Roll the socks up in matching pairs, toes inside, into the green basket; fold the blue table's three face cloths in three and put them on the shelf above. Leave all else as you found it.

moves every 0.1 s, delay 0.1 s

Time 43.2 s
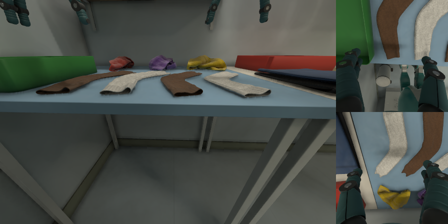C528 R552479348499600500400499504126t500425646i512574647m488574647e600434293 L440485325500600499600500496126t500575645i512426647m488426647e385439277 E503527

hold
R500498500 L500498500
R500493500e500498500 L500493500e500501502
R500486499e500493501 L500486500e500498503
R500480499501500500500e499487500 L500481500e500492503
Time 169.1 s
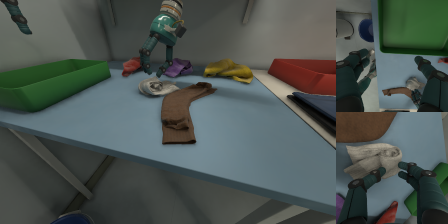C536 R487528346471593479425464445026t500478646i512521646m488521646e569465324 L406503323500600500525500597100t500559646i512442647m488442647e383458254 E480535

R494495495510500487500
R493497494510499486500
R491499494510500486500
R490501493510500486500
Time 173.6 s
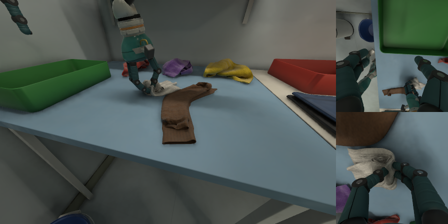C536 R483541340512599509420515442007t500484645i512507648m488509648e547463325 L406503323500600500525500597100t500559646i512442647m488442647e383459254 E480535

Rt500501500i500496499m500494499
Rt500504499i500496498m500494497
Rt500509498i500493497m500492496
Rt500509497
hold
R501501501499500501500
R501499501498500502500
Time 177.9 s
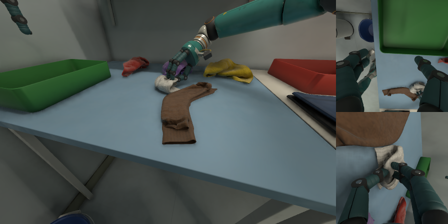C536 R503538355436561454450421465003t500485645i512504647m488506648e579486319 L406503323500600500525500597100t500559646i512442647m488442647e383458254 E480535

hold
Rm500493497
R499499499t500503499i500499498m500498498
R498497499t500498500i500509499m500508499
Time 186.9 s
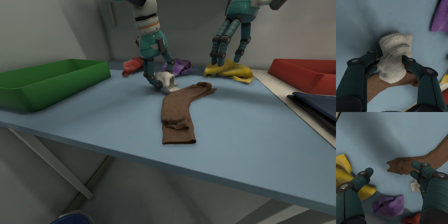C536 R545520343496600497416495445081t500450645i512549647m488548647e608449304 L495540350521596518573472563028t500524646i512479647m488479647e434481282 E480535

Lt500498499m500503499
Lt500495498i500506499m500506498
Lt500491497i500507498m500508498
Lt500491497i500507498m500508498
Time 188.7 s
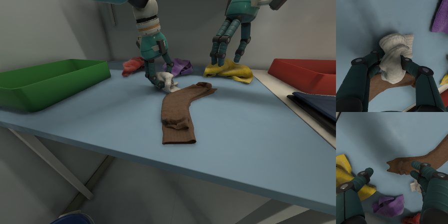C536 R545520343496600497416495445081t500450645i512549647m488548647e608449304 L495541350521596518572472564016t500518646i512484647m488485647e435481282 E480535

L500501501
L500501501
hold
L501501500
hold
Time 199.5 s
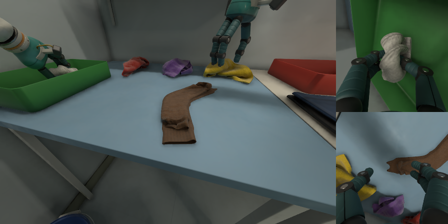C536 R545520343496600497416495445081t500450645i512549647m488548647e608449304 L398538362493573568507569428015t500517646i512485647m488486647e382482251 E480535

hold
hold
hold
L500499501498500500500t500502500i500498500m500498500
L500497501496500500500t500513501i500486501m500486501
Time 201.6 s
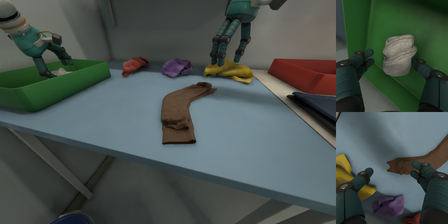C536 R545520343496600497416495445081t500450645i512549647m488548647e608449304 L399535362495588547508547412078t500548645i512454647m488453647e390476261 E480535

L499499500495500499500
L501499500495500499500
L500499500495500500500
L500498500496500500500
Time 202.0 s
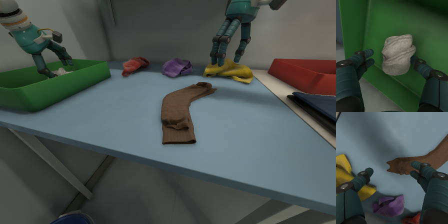C536 R545520343496600497416495445081t500450645i512549647m488548647e608449304 L398535361496591541508541409078t500548645i512454647m488453647e392475263 E480535

L500496499498500500500
L500492498499500500500
L500488496499500500500
L500484495499500500500
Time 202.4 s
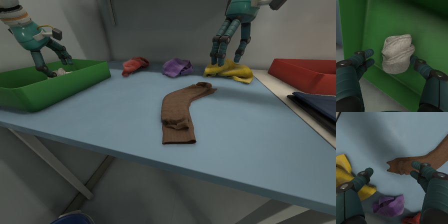C536 R545520343496600497416495445081t500450645i512549647m488548647e608449304 L398533361496593537508537408078t500548645i512454647m488453647e394474265 E480535

L501482494498500500500
L501481494498500500500
L501482493498500499500
L501483492497499499500
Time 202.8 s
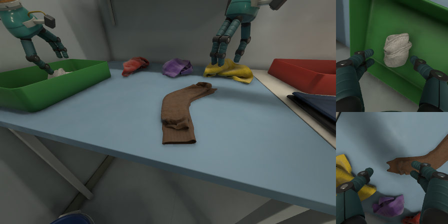C536 R545520343496600497416495445081t500450645i512549647m488548647e608449304 L399525358496594535508535407078t500548645i512454647m488453647e392470264 E480535

L502483492497498500500
L502483491497497500500
L502484490496495499500
L502484491496494499500
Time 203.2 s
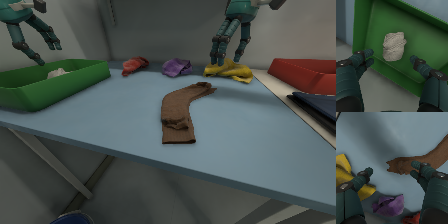C536 R545520343496600497416495445081t500450645i512549647m488548647e608449304 L399517354496595530512531406078t500548645i512454647m488453647e390464262 E480535

L502486491496495499500
L502488491497495500500
L502491493497495500500
L501494495
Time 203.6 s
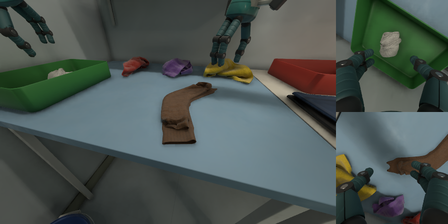C536 R545520343496600497416495445081t500450645i512549647m488548647e608449304 L400512351495596526519526405078t500548645i512454647m488453647e390462262 E480535

L501497498499499499500
hold
hold
R500500500500497500500t500506500i500496500m500496500 L501499500499497500500t500504500i500495500m500496500
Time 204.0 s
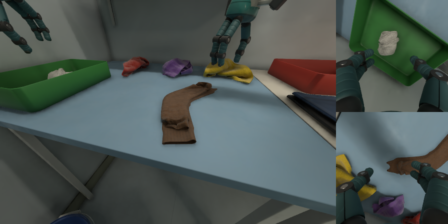C536 R545520343496600497416495445081t500450645i512549647m488548647e608449304 L400510349495597524522524406078t500548645i512454647m488453647e390461262 E480535

R499500499501493500500t500513500i500488500m500488500 L501499499499494500500t500506500i500493500m500494500
R498501499501487499500i500488500 L502498498498491499500
R497501499501483499500t500509500i500488500m500488500 L502498496497489499500i500497500
R496501499501482499500t500511500i500488500m500488500 L502498496497487499500
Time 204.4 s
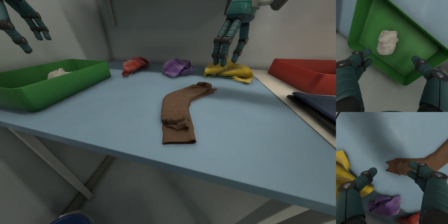C536 R544520343497600498423496437062t500461645i512540647m488540647e608449305 L401510349493597521530522407088t500553645i512448647m488448647e391460263 E480535

R496501499502482498500t500502500i500498500m500498500 L503498496497487499500
R496501499502482498500t500506499i500496499m500496499 L503497497497487499500
R496501499501482499500t500501500i500499500m500499500 L503497496497487498500
R496501499501482499500t500504500i500496500m500496500e497498501 L503498496498487498500
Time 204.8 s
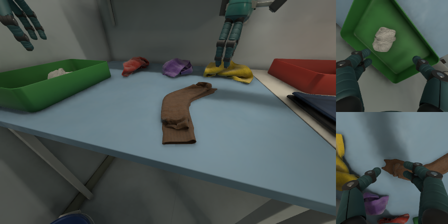C536 R542521342500600500446499416045t500469645i512531646m488531646e607450306 L402508347491599515550517415090t500554645i512447647m488447647e394459265 E480535

R496501498502482499500e497496501 L503498496498487499500
R496501498502482499500i500498500m500498500 L504498496498486499500
R496502499501482499500t500505499i500496499m500496499 L504498495498486498500
R495502499501482500500t500501500i500499500m500499500 L504497496498486498500
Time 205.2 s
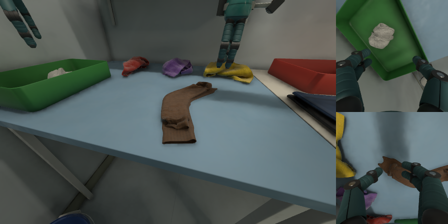C535 R543517341501600502470502405040t500472645i512528646m488528647e607445306 L405503345491599510566513426090t500554645i512447647m488447647e396454267 E480535

R495502498501482500500t500504499i500497499m500496499 L504498495498486499500
R496502498502482500500t500498501i500500501m500500501 L504498495498486499500
R495502499502482500500 L504498495499485498500
R495502499501482500500 L505498495499485498500
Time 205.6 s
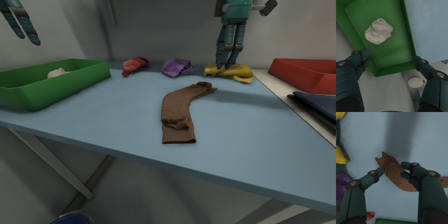C535 R541518340500600504497504400036t500473645i512527646m488526647e606446306 L407502343491599505581510442090t500554645i512447647m488447647e397453267 E480535

R495502499501482500500t500499500 L504499494499485498500
R495503498501482501500 L505499494500484498500
R495503498501482501500 L505499494500484498500
R495503499501482500500 L505499494500485498500
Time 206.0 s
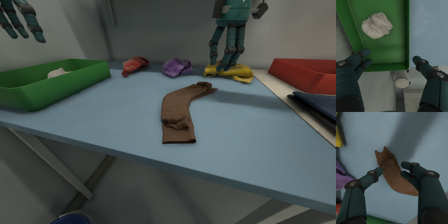C535 R538519340498600506524506403038t500472646i512527647m488527647e606447306 L409501340493600503592507462090t500554645i512447647m488447647e396453266 E480535

R494503499501482500500 L505499494499485498500
R494503499501482501500 L505500494499485498500
R495503499501482501500 L506499495500485498500
R495503499501482501500 L506499494500485498500
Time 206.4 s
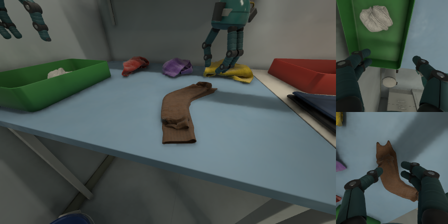C535 R536520339496600507549508413038t500472645i512527647m488527647e606448307 L412501338496600501599505484090t500554645i512447647m488447647e395453266 E480535

R495504499501482501500e499499501 L505499494500485498500
R495504499501482501500 L505500494500485498500
R494503499501482501500 L506500494499485498500
R494504499501482501500 L506499495499484499500
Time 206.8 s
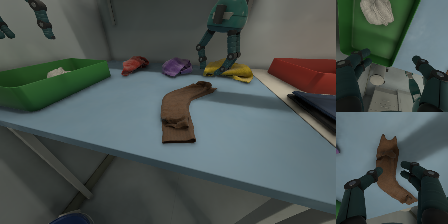C535 R533521339492599507571510430038t500472645i512527647m488527647e605448307 L414501335498600500600502507090t500554645i512447647m488447647e393454264 E480535

R495504499501482501500 L506500495500484499500
R494504499501482501500 L506500494500485499500
R494504499501482501500 L506499494500485499500
R494504499501482502500 L506499495500485499500
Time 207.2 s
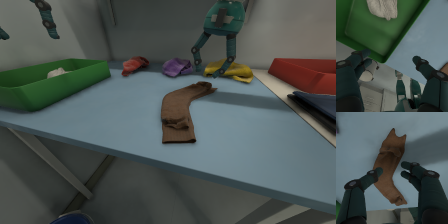C535 R531523338489599506587512452038t500472645i512527647m488527647e605449308 L417500333499600500595501530090t500554645i512447647m488447647e392454263 E480535

R494504499501482502500 L506500495500485500500
R493504499501482502500 L506500495500486500500
R493503499501482502500 L505500496500487500500
R493503500500482502500 L505500496500487500500
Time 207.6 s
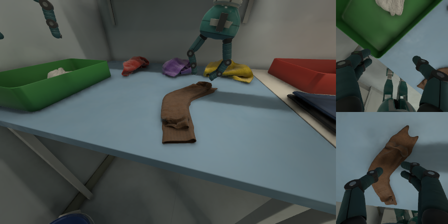C535 R528525338485599503596515478038t500472645i512527647m488527647e604451309 L419500331500600500586500551090t500554645i512447647m488447647e391454262 E480535

R493503500500482502500e496501503 L505500496500487500500
R493503499500482502500e495499503 L504500496500488500500
R493502499500482503500e495502503 L504500496500488500500
R493502499499482503500 L505500496500488500500
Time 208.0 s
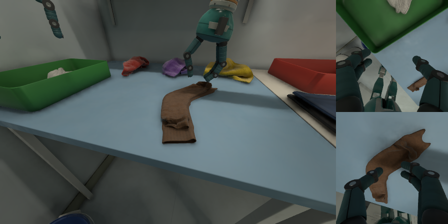C535 R525526338482598500598518502038t500472645i512527647m488527647e603451310 L421500329500600500577500564090t500554645i512447647m488447647e390454262 E480535

R493504499499482502500 L505502496500487500500
R492503500500482503500 L505500497500486500500
R493504500499482503500 L505500496500486499500
R494504500499483503500 L506500496500485499500
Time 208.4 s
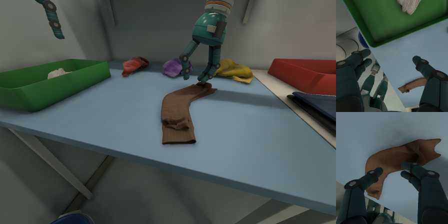C536 R519532338478597492592523532038t500472645i512527647m488527647e598459313 L422505327499600500559500581090t500554645i512447647m488447647e389459260 E480535

R493505499498484504500 L505500496500483500500
R495507500498487504500 L505500496500482500500
R497508501498491504500 L504500496500482500500
R501510502498495504500 L503500496500484500500
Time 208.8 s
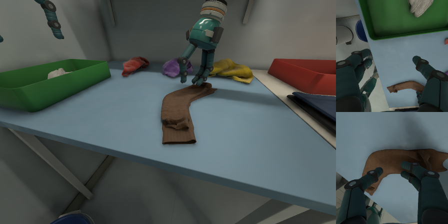C536 R517534338475596485581529550038t500472645i512527647m488527647e597462315 L424505325500600500537500593090t500554645i512447647m488447647e388459260 E480535

R505512503498498503500 L502500497500486500500
R507510504498500502500 L501500498500489500500
R506507503 L500500499500493500500
R503504502
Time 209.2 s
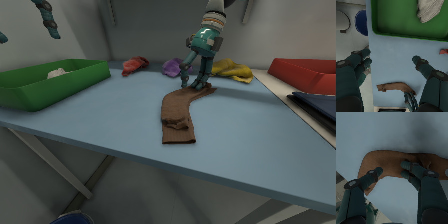C536 R519538339472594481579534552038t500472645i512527647m488527647e597464314 L425505324499600500519500598090t500554645i512447647m488447647e388459260 E480535

L500500500
R500500500500500501500
hold
hold
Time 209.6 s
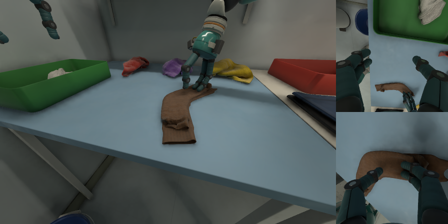C536 R519539339471594481578534552038t500472645i512527647m488527647e598465314 L425505324499600500517500599090t500554645i512447647m488447647e388459260 E480535

R502500501
R505500503
R508500505
R509500506
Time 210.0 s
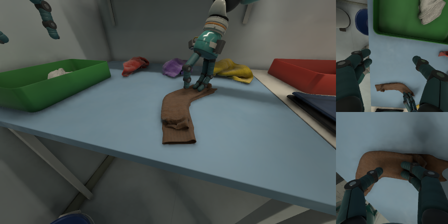C536 R521539340471594481578535552038t500472645i512527647m488527647e599465313 L425505324499600500517500599090t500554645i512447647m488447647e388459260 E480535

R510501507
R511501507
R512501507
R512500506
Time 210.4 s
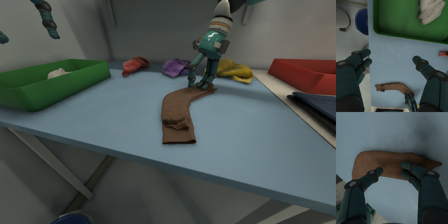C536 R525540343471594481578535552038t500472645i512527647m488527647e601465312 L425505324499600500517500599090t500554645i512447647m488447647e388459260 E480535

R511500506
R511501506
R511501507
R511500507e503496498
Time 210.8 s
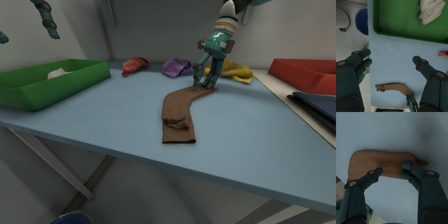C536 R529540345471594481578535552038t500472645i512527647m488527647e602465311 L425505324499600500517500599090t500554645i512447647m488447647e388459260 E480535

R511500506
R511500506500500499500
R511500506 L500499500
R511500506
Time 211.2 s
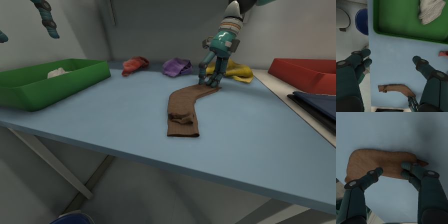C535 R536535347471594481579534551038t500472645i512527647m488527647e605459309 L426500324499600500518500598090t500554645i512447647m488447647e389454260 E480535

R511499506501500499500
R511498506502500497500
R508495505503500496500
R506493504503500495500
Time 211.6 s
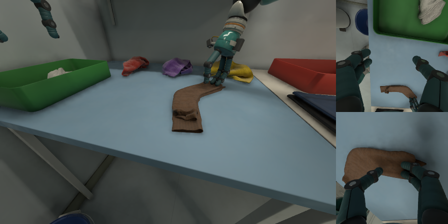C535 R541535350473595483580532551038t500472645i512527647m488527647e606458308 L426500324499600500518500598090t500554645i512447647m488447647e389454260 E480535

R503494502503500496500
R501495501502500497500
R500497500501500498500
hold
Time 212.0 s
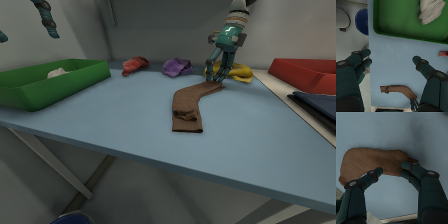C535 R543532351479597487581525552038t500472645i512527647m488527647e606456308 L426500324499600500518500598090t500554645i512447647m488447647e389454260 E480535

hold
hold
R502500501500501500500t500496500i500504500m500504500
R504499501501501499500
R507498502501502498500
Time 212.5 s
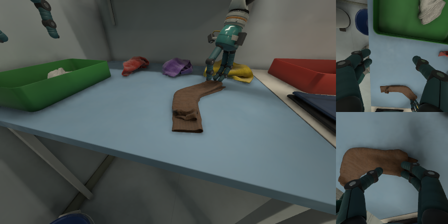C535 R543532351480597487582524552039t500471645i512527647m488527647e606456308 L426500324499600500518500598090t500554645i512447647m488447647e389454260 E480535

R508498503501503498500
R509499504502503497500
R509500504502502496500
R508501504502501496500
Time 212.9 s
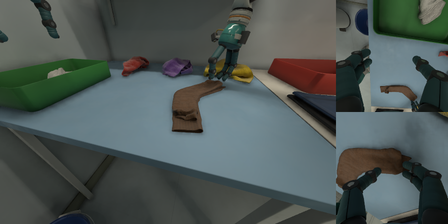C535 R547531353482598490585520549045t500468645i512531647m488530647e607455307 L426500324499600500518500598090t500554645i512447647m488447647e389454260 E480535

R508503505503501496500
R506506504503500496500
R504508503503500496500
R502510501502500496500
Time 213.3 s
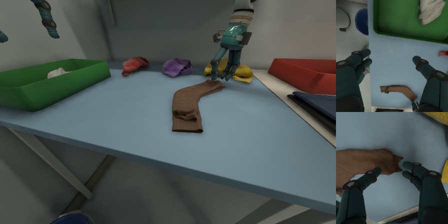C535 R550533355489599494586513549045t500468645i512531647m488531647e607455307 L426500324499600500518500598090t500554645i512447647m488447647e389454260 E480535

R500510500501500497500
R499510499501500498500
R499509499501500499500
R500507499501500499500
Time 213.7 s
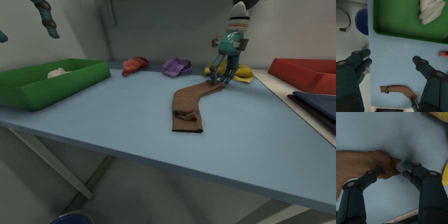C535 R550537355493600496587508549045t500468645i512531647m488531647e606457308 L426500324499600500518500598090t500554645i512447647m488447647e389454260 E480535

R500504500
Rm500501500
hold
Ri500501500m500501500
hold
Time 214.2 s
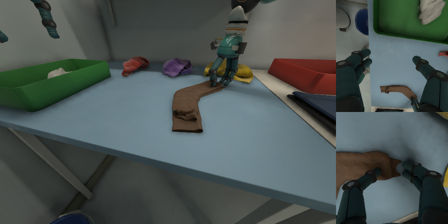C535 R550539355494600497587507549045t500468645i512530647m488530647e606457308 L426500324499600500518500598090t500554645i512447647m488447647e389454261 E480535

R499502499t500504500i500496500m500496500
R498503499t500505500i500495500m500495500
R497503498499500501500t500505500
R496503497t500505500i500495500m500495500
R496503497499500502500t500505500i500495500m500495500
R496503497t500505500i500495500m500495500
